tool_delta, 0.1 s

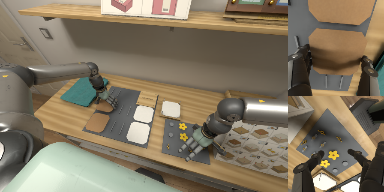R 276 589 180, 1 100 1, -81 1 -59, 62, tips 0 -41 145, 23 102 130, 0 39 146, -23 103 129. L -286 648 488, 1 100 0, -97 1 24, 126, tips 0 77 144, 23 -72 146, 0 -72 146, -23 -72 147. Base. Head 19 49. Camera 690, 0 75 66, 100 0 0

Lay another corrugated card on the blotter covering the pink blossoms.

R500500500500500500501t500500500i500500500m500500500r500500500 L498490472500500500491t500495502i500503501m500503501r500503501 B500500500
